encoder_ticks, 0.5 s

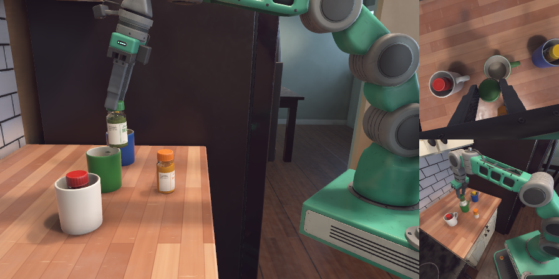R joints -42 24 14 51 -1 74 1, 533 427 1133, 22 20 -95, 67 -74 0, 38. Torso joints 507. Camera -81 787 1257, 64 -71 -29, -74 -68 3
1572,2323,2208,2624,2034,2889,2057,38,507

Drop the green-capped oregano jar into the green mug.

1592,2488,2139,2470,2056,2942,2043,1,507
